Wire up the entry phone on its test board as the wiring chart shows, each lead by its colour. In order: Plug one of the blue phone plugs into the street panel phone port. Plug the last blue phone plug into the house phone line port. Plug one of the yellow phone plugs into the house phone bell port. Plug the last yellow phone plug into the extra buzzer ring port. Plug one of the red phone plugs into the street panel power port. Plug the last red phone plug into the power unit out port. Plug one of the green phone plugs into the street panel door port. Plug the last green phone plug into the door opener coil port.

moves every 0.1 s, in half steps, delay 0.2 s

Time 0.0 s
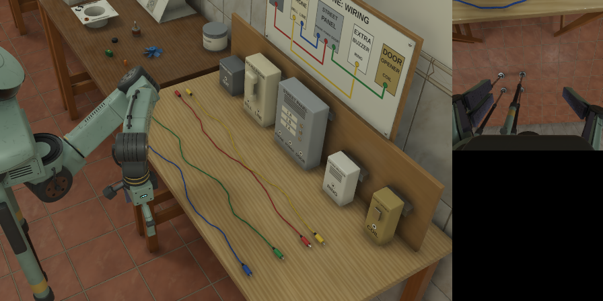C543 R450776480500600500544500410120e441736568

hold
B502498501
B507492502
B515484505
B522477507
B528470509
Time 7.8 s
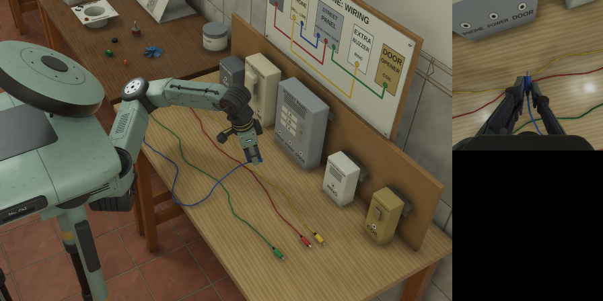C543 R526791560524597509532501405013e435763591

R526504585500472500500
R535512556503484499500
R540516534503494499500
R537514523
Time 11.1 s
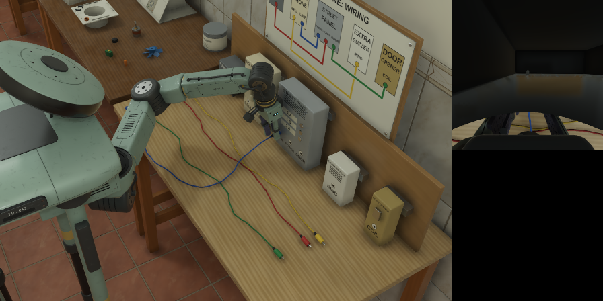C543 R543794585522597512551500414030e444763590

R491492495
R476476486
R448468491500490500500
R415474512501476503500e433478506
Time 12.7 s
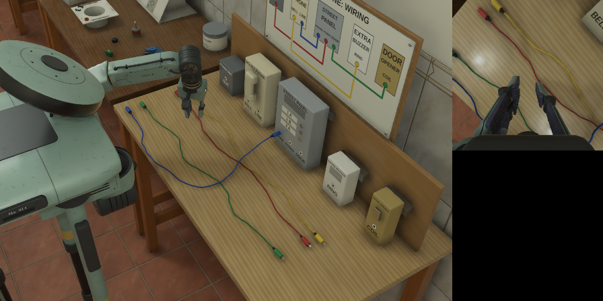C543 R468789610497597523599505489030e384751577

R384502547500454504500e444468448
R381500548500454504500e454482456
R382506546502454505500
R391518542502456505500
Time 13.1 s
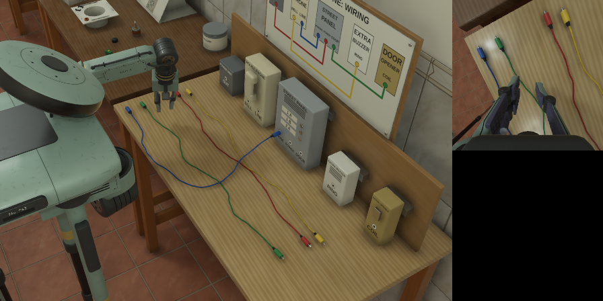C543 R446790618488597520598508519030e371746567

R414524534501464503500
R438526525501474503500
R465520513501484503500
R488508505
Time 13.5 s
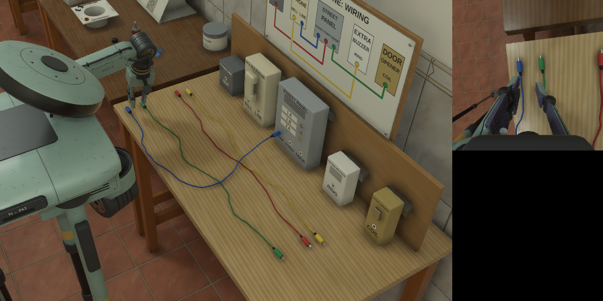C543 R424793627481597516588510547030e365748562

hold
hold
hold
R498514503500500500492e498500499
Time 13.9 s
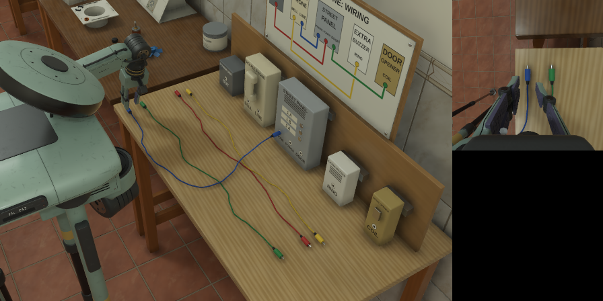C543 R422795628479597515585510551030e365749562

R494526506
R492532507
R493530505
R493526505
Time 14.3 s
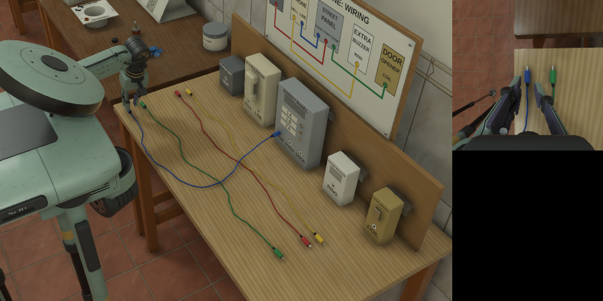C543 R421800629479597515585511551022e364750562

R495522504
R496520503
R496516503
R497510501
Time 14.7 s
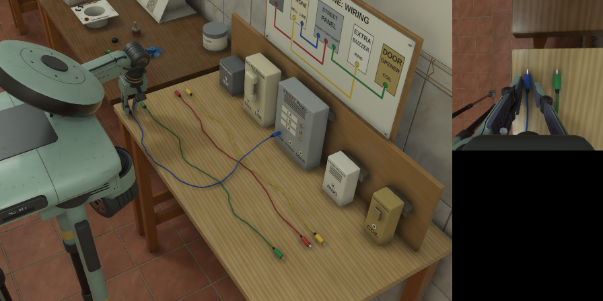C543 R419805630479597515585510551022e363753562

hold
hold
R500502500500498500478
hold
hold
